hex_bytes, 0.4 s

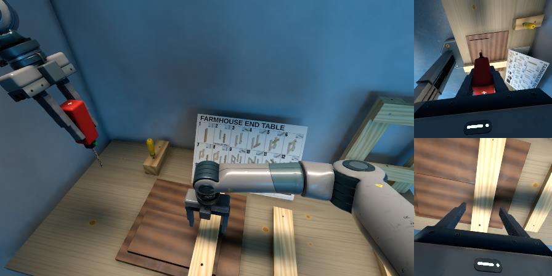R 3 680 334, 0 100 0, 98 0 -20, 100. L -303 310 397, 31 95 -6, 19 0 98, 42. Base. Head 11 40. Camera 819, 0 65 76, 100 0 0

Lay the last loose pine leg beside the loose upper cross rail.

80780395C80080080037B800800800800800800C0C800800800800800
